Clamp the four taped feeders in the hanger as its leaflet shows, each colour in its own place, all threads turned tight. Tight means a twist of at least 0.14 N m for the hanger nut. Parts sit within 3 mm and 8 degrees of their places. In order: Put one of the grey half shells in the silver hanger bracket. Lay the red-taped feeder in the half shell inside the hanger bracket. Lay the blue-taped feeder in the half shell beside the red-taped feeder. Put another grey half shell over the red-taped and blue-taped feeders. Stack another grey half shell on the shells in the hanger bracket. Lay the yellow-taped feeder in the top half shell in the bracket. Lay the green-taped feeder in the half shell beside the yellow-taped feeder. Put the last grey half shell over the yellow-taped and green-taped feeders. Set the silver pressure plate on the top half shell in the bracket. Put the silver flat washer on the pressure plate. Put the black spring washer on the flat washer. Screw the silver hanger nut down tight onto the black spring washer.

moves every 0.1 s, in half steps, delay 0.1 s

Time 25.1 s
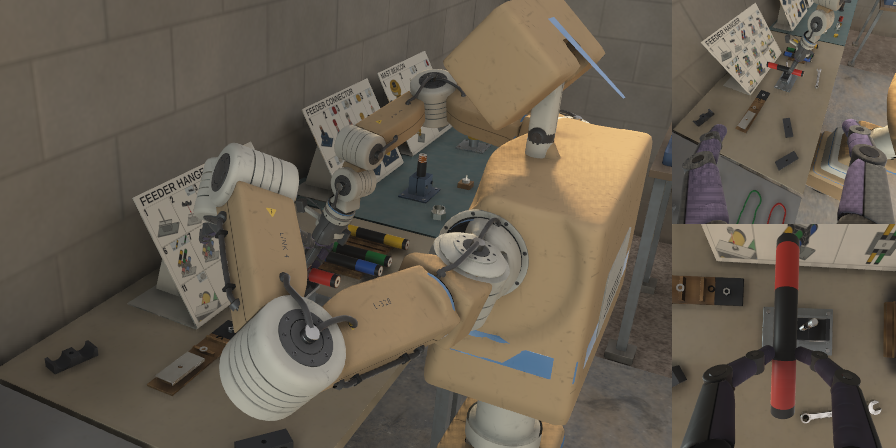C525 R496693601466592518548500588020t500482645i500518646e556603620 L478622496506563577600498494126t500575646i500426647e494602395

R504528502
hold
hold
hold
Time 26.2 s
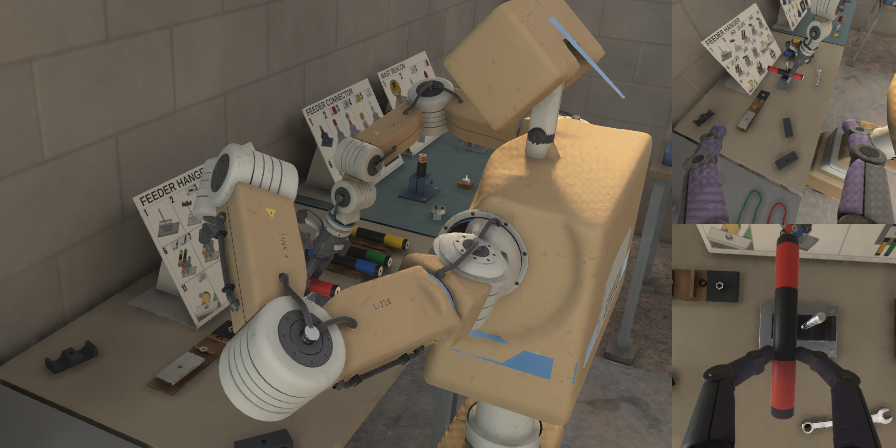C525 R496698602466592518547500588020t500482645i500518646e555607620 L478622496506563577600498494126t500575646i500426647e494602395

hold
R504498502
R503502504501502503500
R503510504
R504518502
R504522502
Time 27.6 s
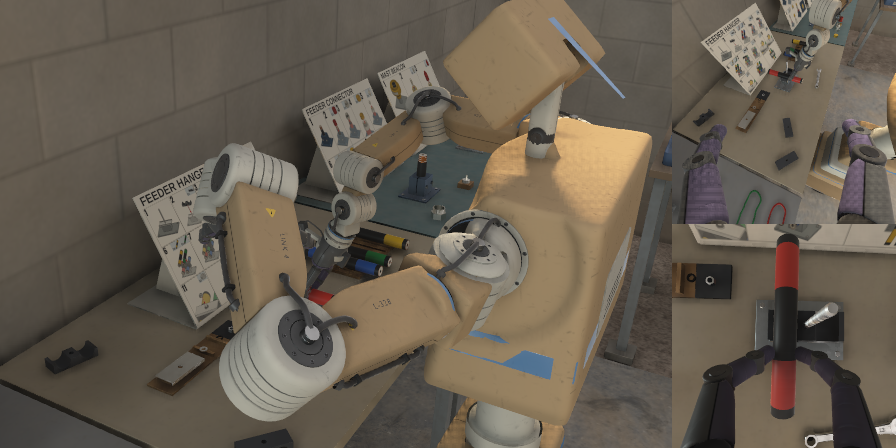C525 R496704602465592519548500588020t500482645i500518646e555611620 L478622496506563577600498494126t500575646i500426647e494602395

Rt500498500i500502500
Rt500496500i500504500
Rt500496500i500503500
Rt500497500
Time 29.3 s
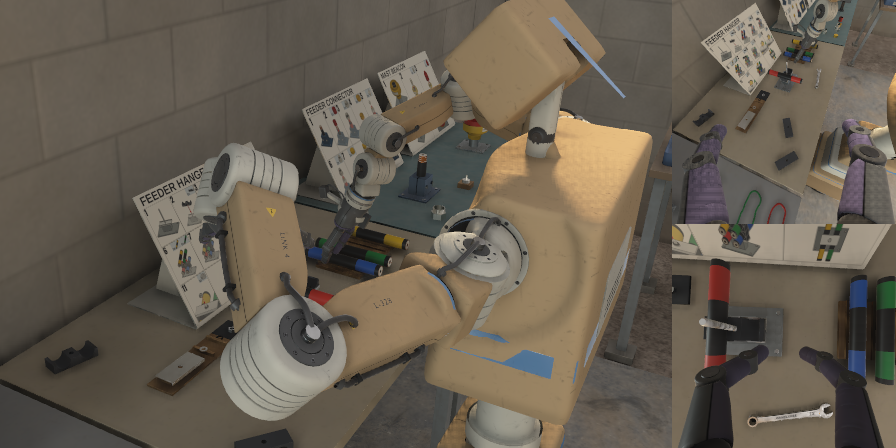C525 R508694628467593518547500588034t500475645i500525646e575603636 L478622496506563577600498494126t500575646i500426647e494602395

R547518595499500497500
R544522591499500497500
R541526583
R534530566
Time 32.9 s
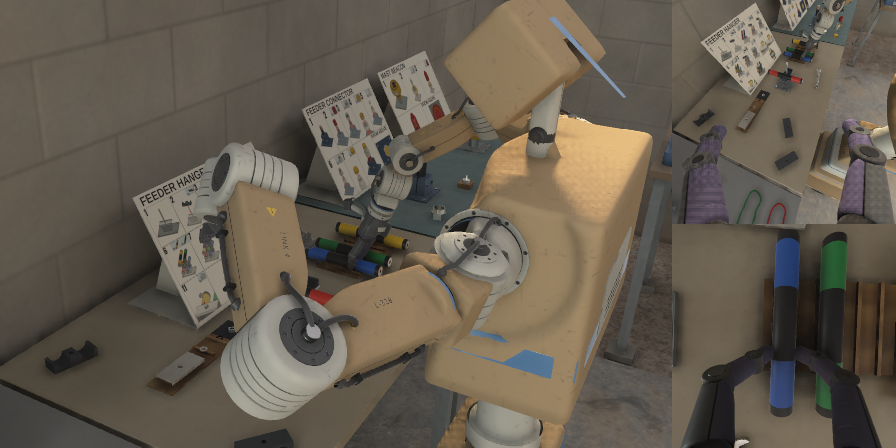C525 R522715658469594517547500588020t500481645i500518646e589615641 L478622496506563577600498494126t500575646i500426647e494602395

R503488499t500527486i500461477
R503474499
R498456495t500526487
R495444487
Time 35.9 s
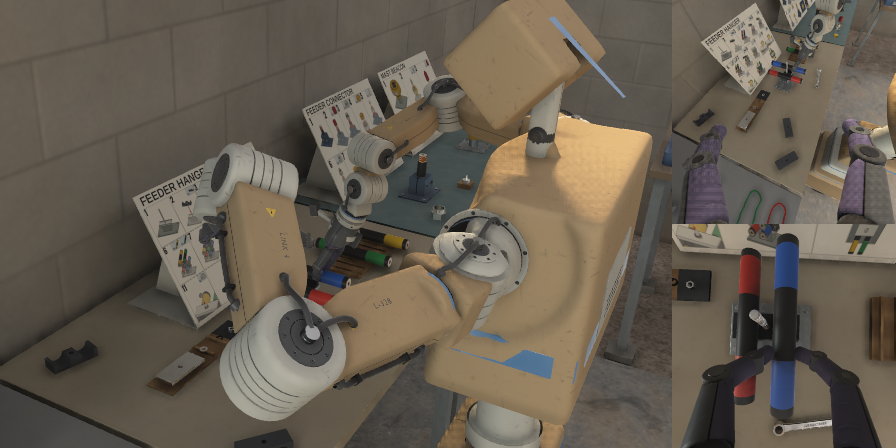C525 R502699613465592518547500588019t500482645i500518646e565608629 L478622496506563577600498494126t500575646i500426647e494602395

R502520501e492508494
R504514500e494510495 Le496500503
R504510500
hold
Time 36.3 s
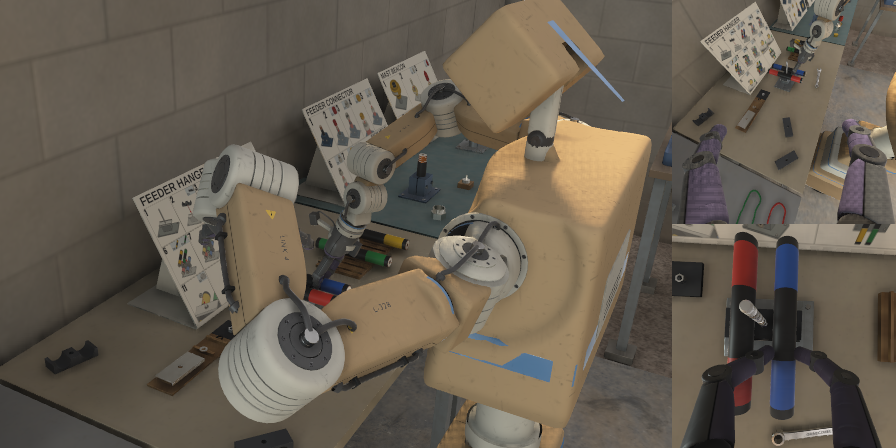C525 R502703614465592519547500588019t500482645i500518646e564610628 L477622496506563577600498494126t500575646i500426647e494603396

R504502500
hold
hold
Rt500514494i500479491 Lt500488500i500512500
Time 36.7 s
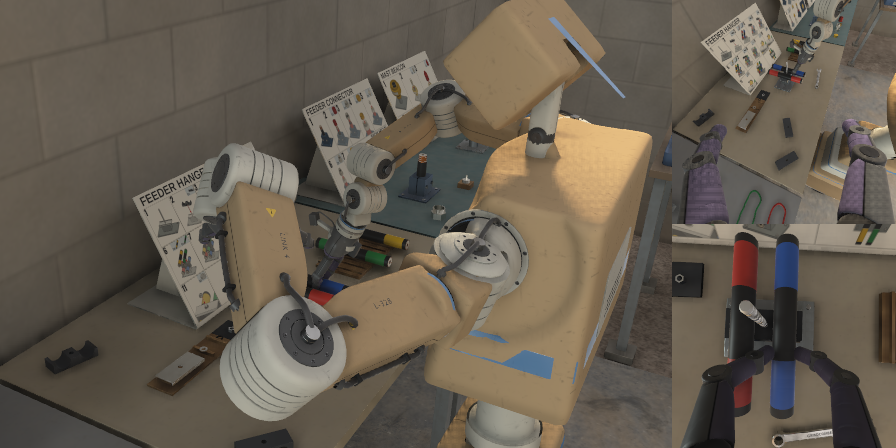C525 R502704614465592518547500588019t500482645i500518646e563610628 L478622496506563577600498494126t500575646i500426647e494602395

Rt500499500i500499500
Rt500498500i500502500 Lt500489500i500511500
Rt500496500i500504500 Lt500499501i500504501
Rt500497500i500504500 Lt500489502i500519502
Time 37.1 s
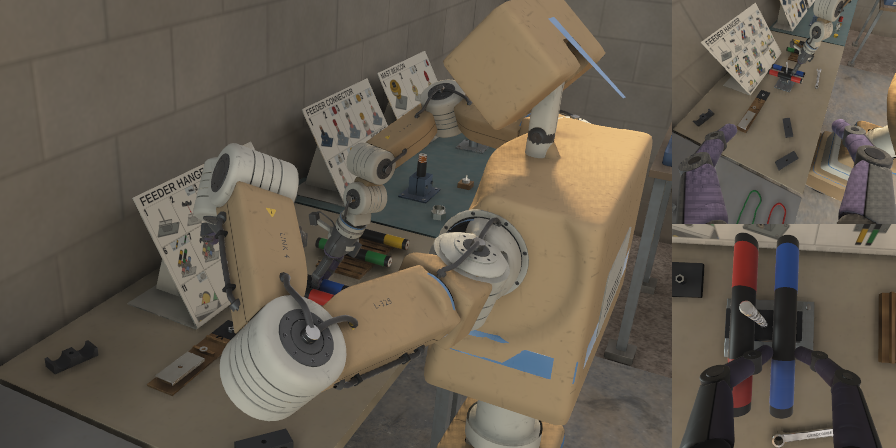C525 R502704614465592518547500588024t500479645i500520646e564610628 L478622496506563577600498494108t500562646i500438647e494602395

Rt500497500 Lt500501499i500501499
Ri500503500 Lt500500499i500498499
Rt500498500 Lt500504498
R504492502t500498501i500502500 L501502503e500492504
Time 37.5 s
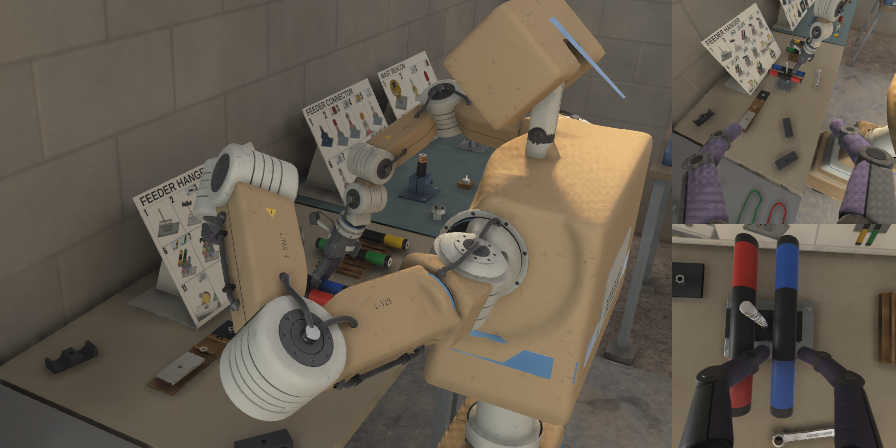C525 R502704614465592518547500588031t500476645i500523646e564610628 L478622496506563577600498494103t500561647i500442647e494602395

R504482502 L496512507498498499500e504480500
R504472500 L490520511496498500500e505466503
R506456501501502498500i500501500 L481540515492496498500e500458509
R509434504 L471562522486492497500e488452525
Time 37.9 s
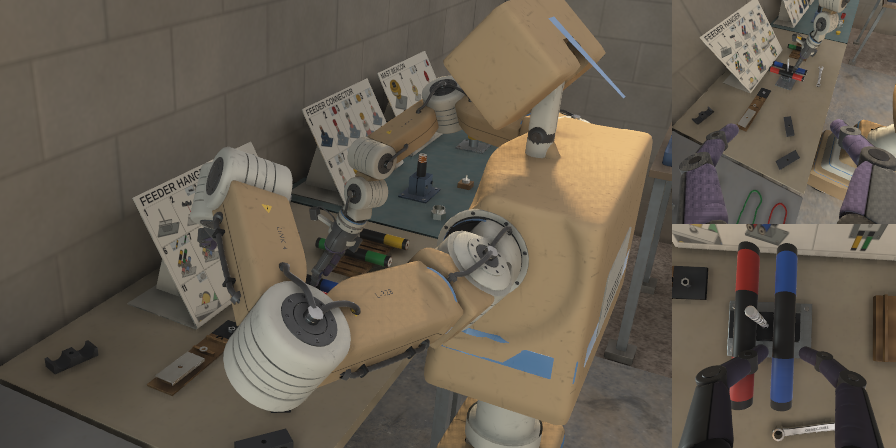C525 R502700614465592519547500588034t500474646i500525646e564608629 L476626497506565576600497494105t500561646i500440647e495598395

R520418510498504499500 L471584523482488496500e476462535
R536414518498506499500 L478596522479484496500
R548414524499508497500 L488604521478482496500
R558422531497510496500 L496608516475482496500
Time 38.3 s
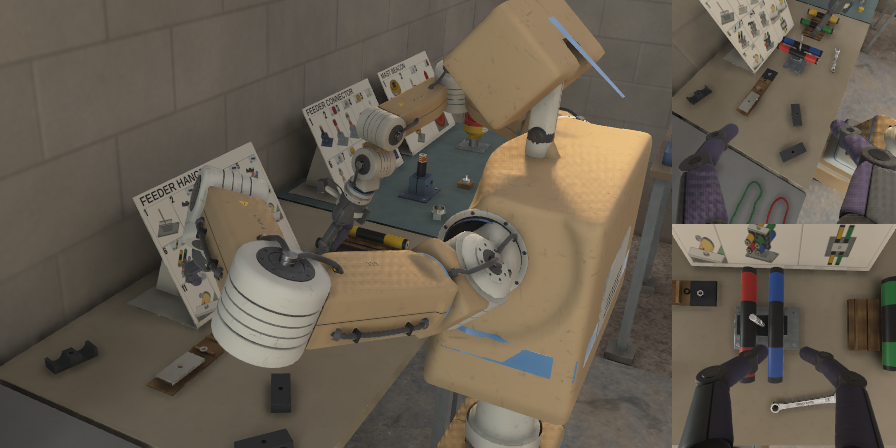C525 R507684616466592519550500587035t500474646i500525646e569598631 L469644502502574567600494504105t500561646i500440647e491591401

R567430536497510496500 L506608510475480496500
R574438539497510496500e568456520 L515608505475480496500e460498563
R578446541498512495500e572456516 L522606500475480496500e460504567
R582450543498512495500e578460514 L526606497474480498500e458524571
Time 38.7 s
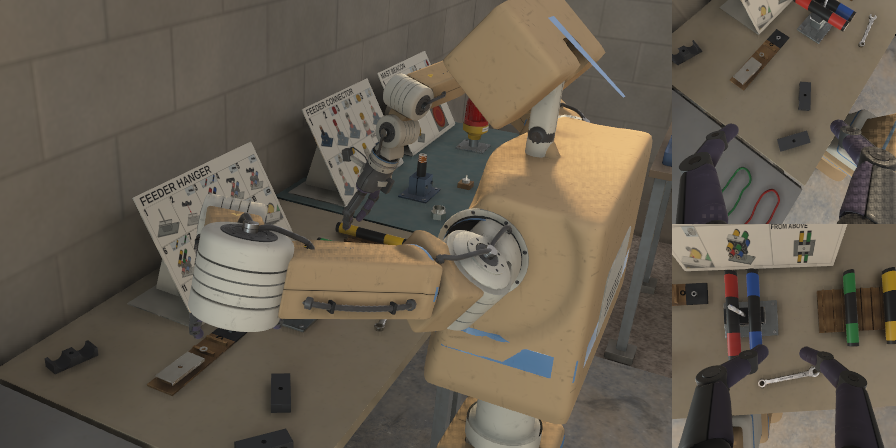C525 R521670624469593520556501583035t500474646i500525646e582589636 L470667503496585553598493518105t500561646i500440647e483590413

R581460540499510497500e581474513 L528604494476480499500
R581468540499508497500e582488514 L530604493478480500500
R568482534499506497500 L531600491481482502500
R550492525499504497500 L530598488484484501500e475562564
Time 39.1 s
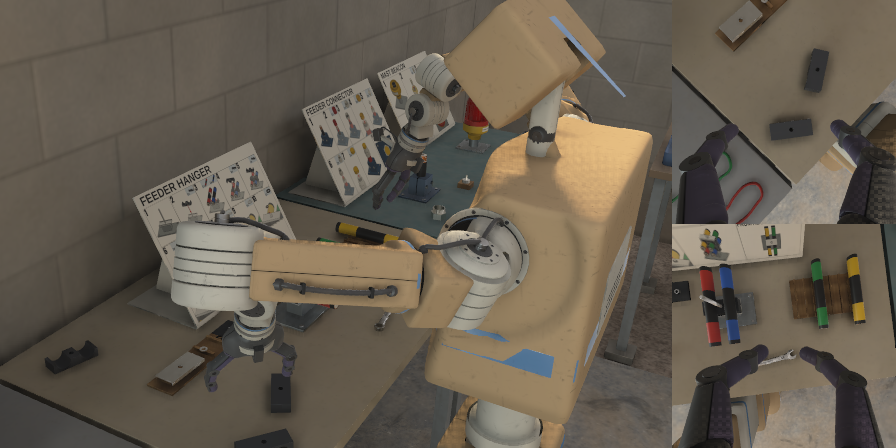C525 R537663632472594521561501579035t500474646i500525646e600584639 L475690502491593537594496533105t500561646i500440647e475595427

R529498514 L525580490488490501500e484566541
R512498504 L518560491493494501500
L510534494496496500500
hold
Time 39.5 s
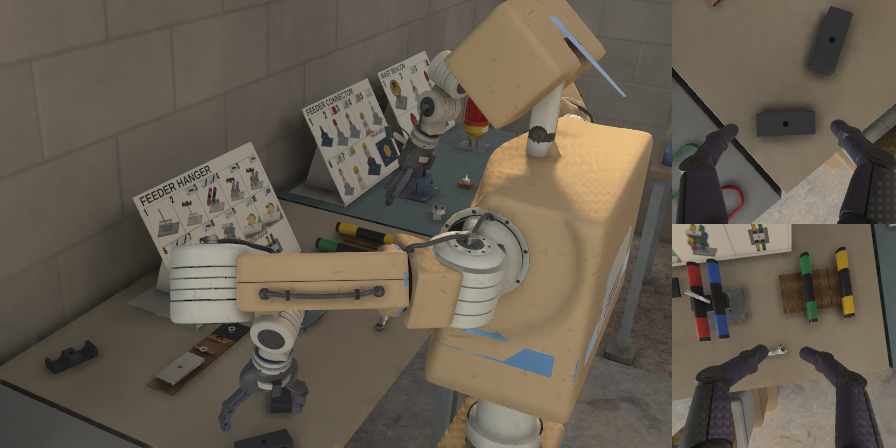C525 R542663635473594521562501578035t500474646i500525646e608586641 L480706500488595528592500540105t500561646i500440647e471607437

hold
hold
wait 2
R502498496 L502496496
R500498496
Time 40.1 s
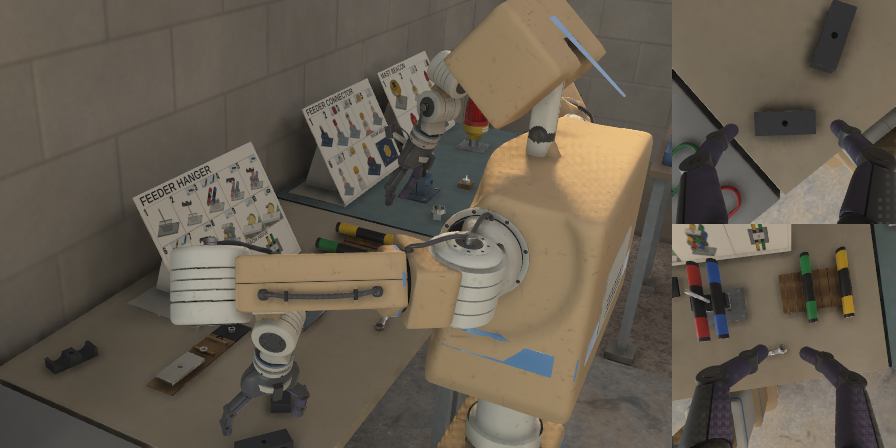C525 R542663635473594521563500578035t500474646i500525646e607585641 L480706500488595528592500540105t500561646i500440647e471608438

L502496496
R502496496
hold
hold
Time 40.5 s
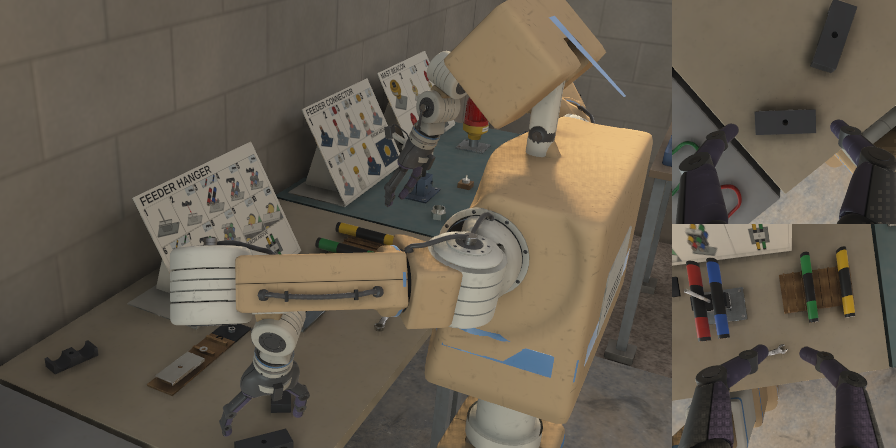C525 R542663635473594521562500578035t500474646i500525646e607585641 L480706500488595528592500540105t500561646i500440647e471608438

L503504499
L503516499
L503528499
L501532498
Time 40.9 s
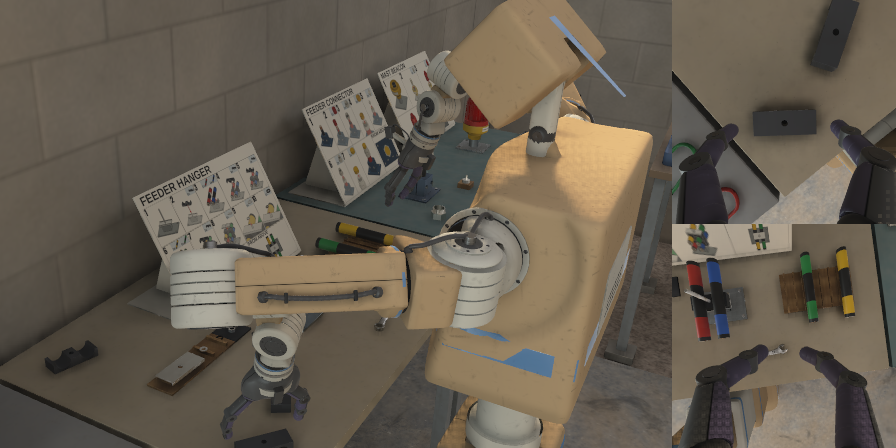C525 R542663635473594521562500578035t500474646i500525646e607585641 L480708500488595528592500540105t500561646i500440647e471609438

L503532499502500501500
L501532498
L501526498
L501516498
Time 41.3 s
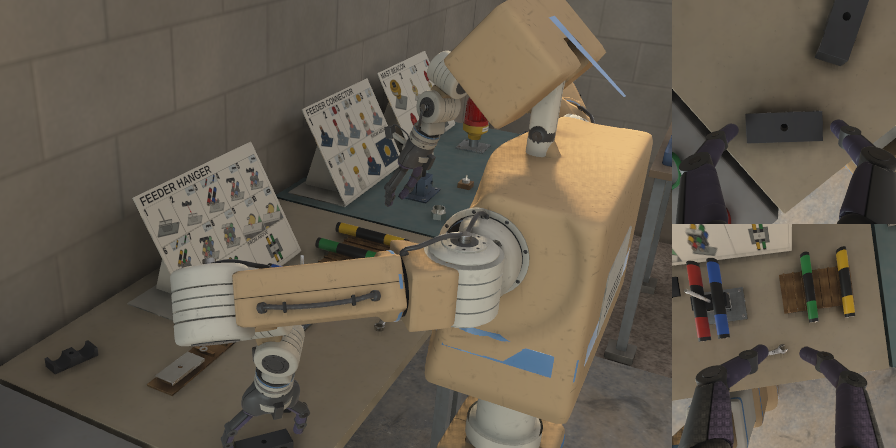C525 R542663635473594521562500578035t500474646i500525646e607585641 L480716500488595528592500540105t500561646i500440647e471615439

L503508499
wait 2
Lt500498500
Lt500493500i500504499
hold
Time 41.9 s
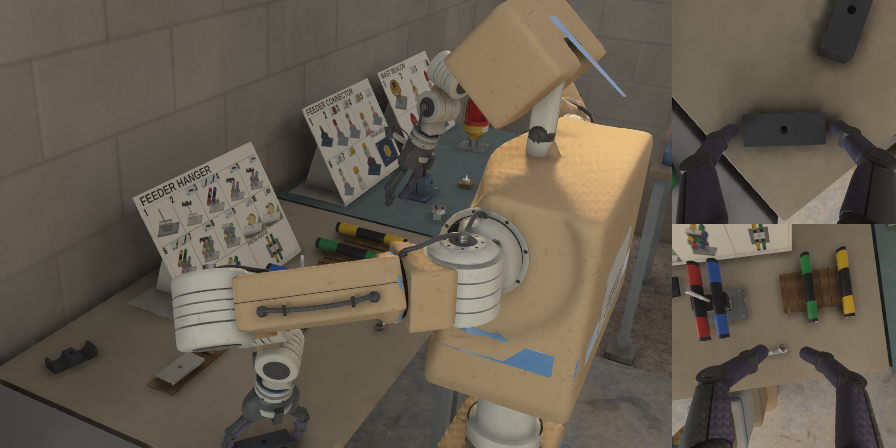C525 R542663635473594521562500578035t500474646i500525646e607585641 L480718500488595528592500540104t500560646i500440647e471617439

Lt500496500
Li500505500
Li500506500
Lt500504500i500506500
Li500506500
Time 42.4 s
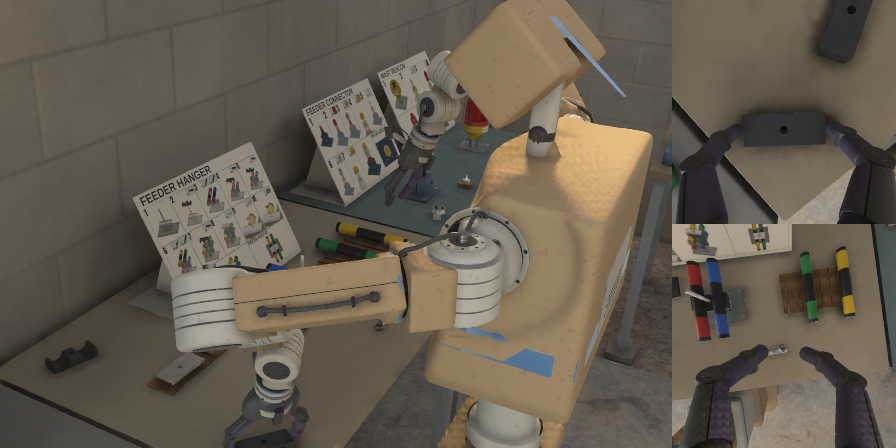C525 R542663635473594521562500578035t500474646i500525646e607585641 L480718500488595528592500540091t500555646i500447646e471617439

Li500506500
Li500506500
Li500506500
Lt500492501i500506501
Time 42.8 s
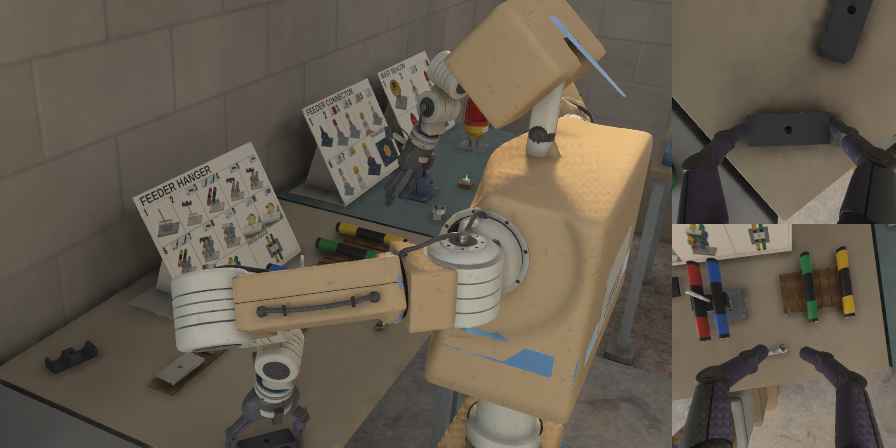C525 R542663635473594521562500578035t500474646i500525646e607585641 L480718500488595528592500540090t500559646i500452646e471617439

Lt500485501i500514500
Lt500478500i500522498
Li500526497
L501486498t500481500i500528497
L501468498
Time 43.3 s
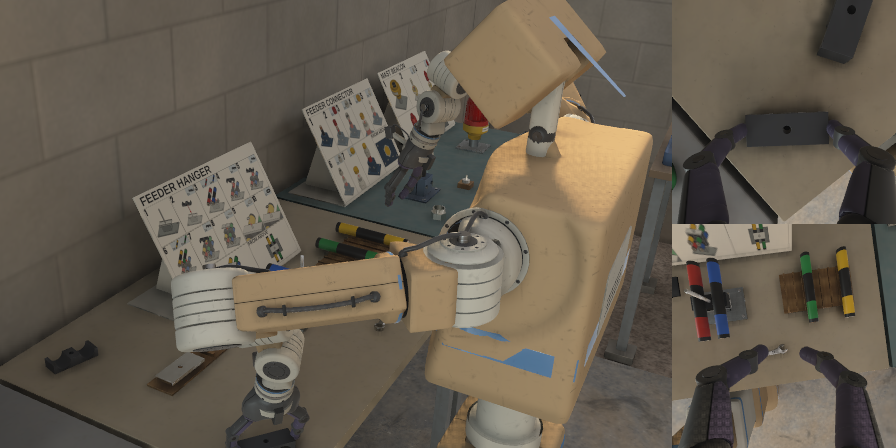C525 R542663635473594521562500578035t500474646i500525646e607585641 L480718500488595528592500540086t500555646i500452647e471617439

L499444497498488499500
L498422499496468498500i500527497
L497412501496450496500e497430538
L495414502494440495500e501424552
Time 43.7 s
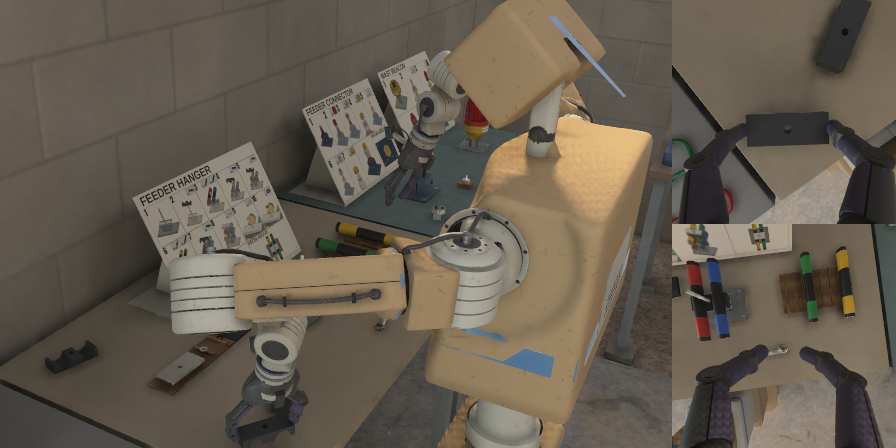C525 R542663634473594521563500578035t500474646i500525646e607585641 L480707500486595526587500549086t500555646i500453647e471610440

L487420503495434497500e505428549
L484426501496434500500e510434547
L479428501497434501500
L474430503499432502500
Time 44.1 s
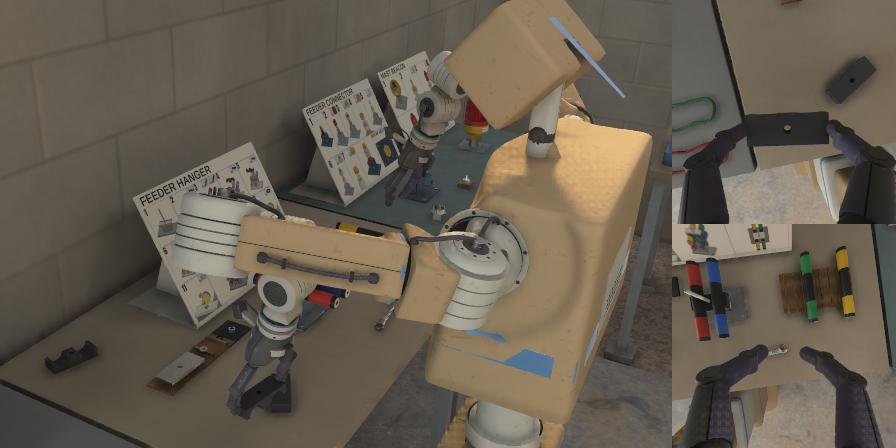C525 R542663635473594521562500578035t500474646i500525646e607586641 L477691500478596516557499582086t500555646i500453647e472595449

L467434504500434504500
L458434504500436504500e522444533
L456444503500450504500e522448524
L461458503502466505500e515466514
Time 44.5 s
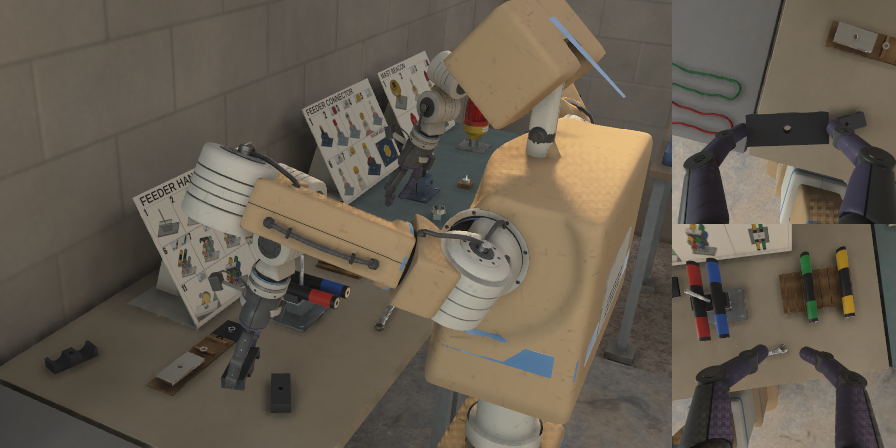C525 R542663635473594521562500578035t500474646i500525646e607585641 L470677501472596504513500599086t500555646i500453647e476584455

L473476500500482504500
L487488498
hold
hold
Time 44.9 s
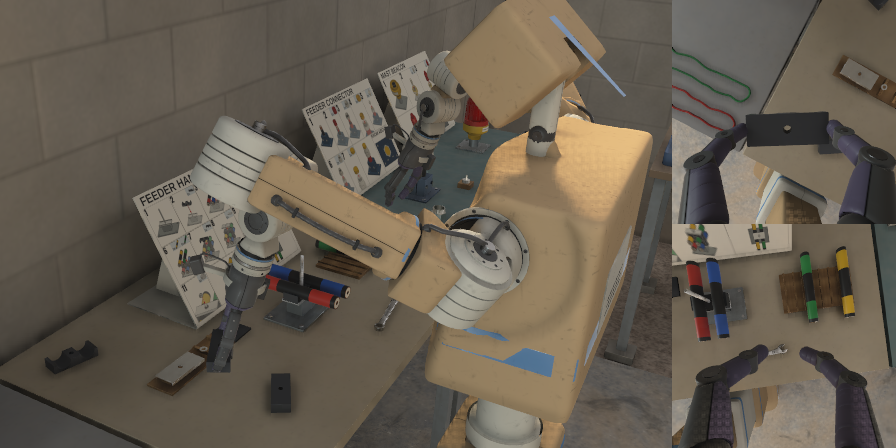C525 R542663635473594521562500578035t500474646i500525646e607585641 L463672502469595499497500600086t500555646i500453647e478579457

hold
L502498496
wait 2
L502498496
B502499496
B506496485
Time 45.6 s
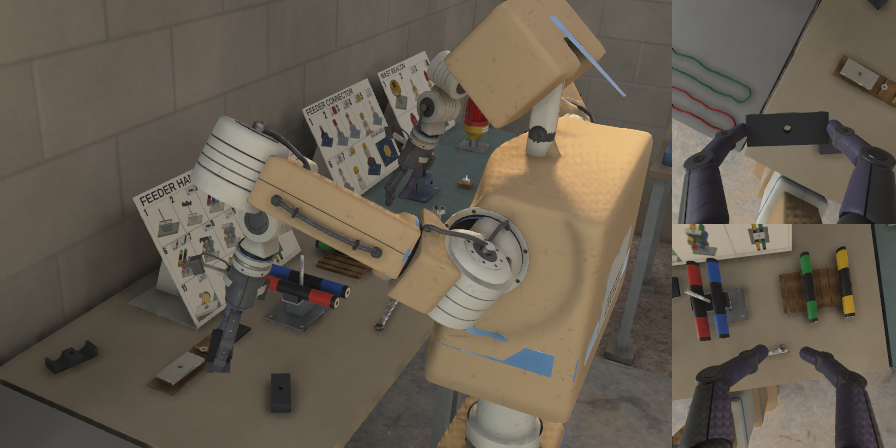C525 R542663635473594521563500578035t500474646i500525646e607585641 L463672502469595499497500600086t500555646i500453647e478579457

B511493470
B516489456
B520486445
B524482434
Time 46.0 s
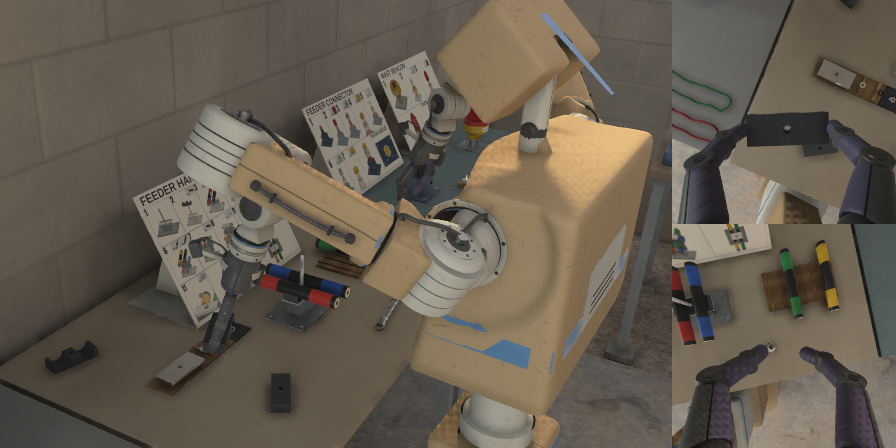C525 R551662643475594524570500572035t500474646i500525646e615585643 L460672518469595502507500600086t500555646i500453647e472579469

B526481428
B528480424
B527480424
B526481428
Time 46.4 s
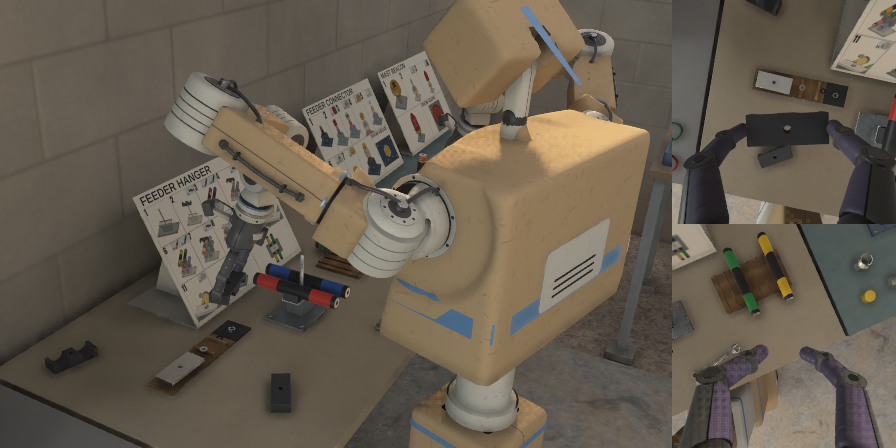C525 R575663659481594529583500556035t500474646i500525646e637585645 L460672556470595508528500596086t500555646i500453647e461579504

B524483435
B520486446
B516489457
B510493472
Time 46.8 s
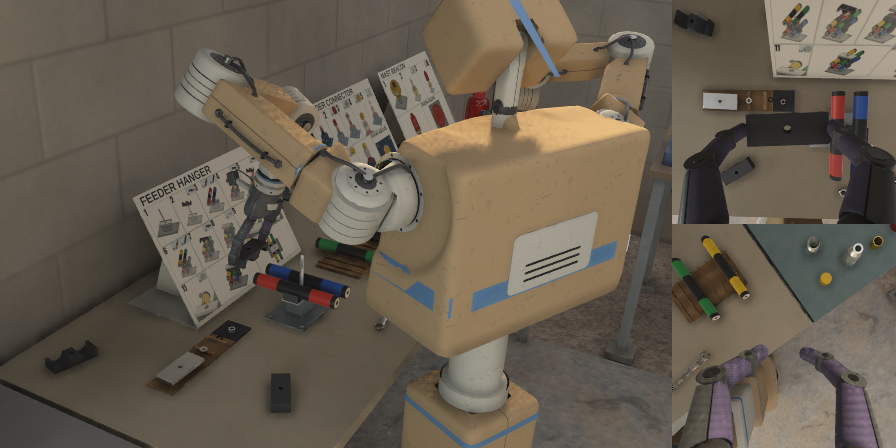C525 R598663669486594531592501540035t500474646i500525646e657585643 L466672587472595513544500590086t500555646i500453647e458579538

B505497487
hold
hold
hold
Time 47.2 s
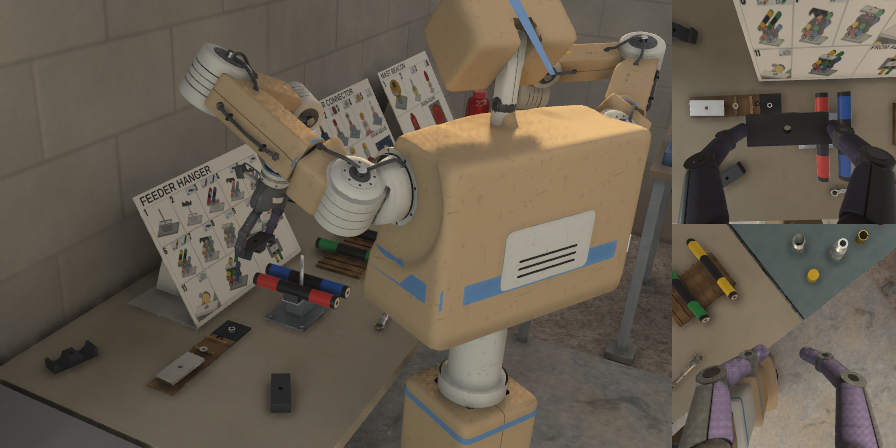C525 R602662670487594532593500537035t500474646i500525646e662585642 L468672593473595515547500588086t500555646i500453647e458579547

hold
L512500508
L525504517
L543506530
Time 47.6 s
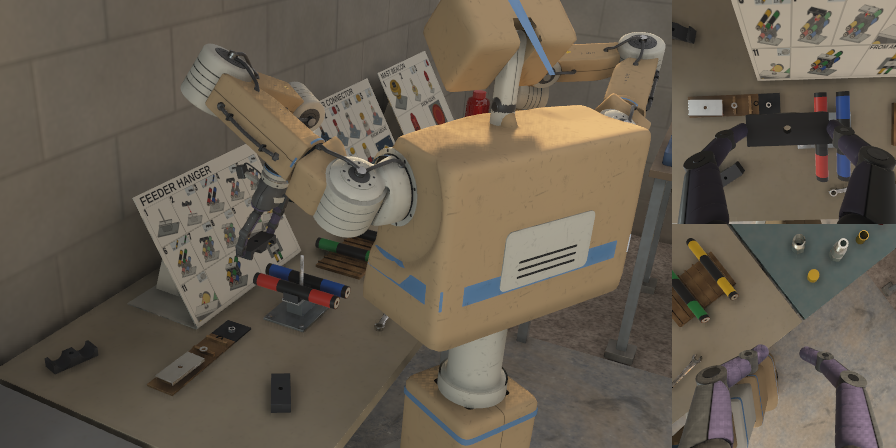C525 R602663670487594532593500537035t500474646i500525646e662585642 L469672595473595514547500588086t500555646i500453647e458579548

L556506541e555500556
L566508551e570494562
L570512553e571504560
L568520552e565520557
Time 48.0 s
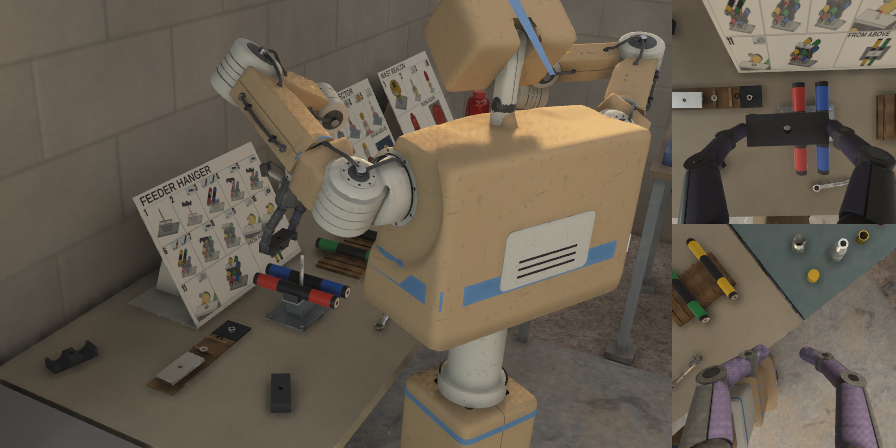C525 R602663670487594532593500537035t500474646i500525646e662585642 L481674604472595514547501588086t500555646i500453647e469579559

L557528542e556530548
L535530524
L515528510
L504516502
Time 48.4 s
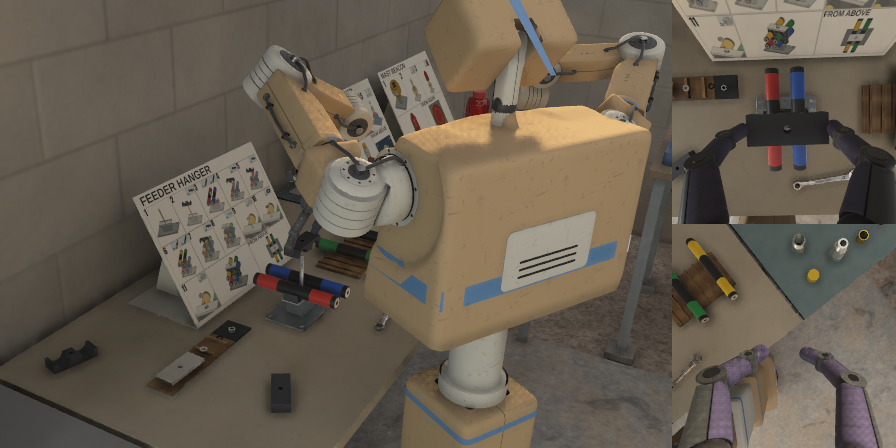C525 R602663670487594532593500537035t500474646i500525646e662585642 L491680612472595514547501588086t500555646i500453647e480583568

hold
hold
hold
hold
L497498492
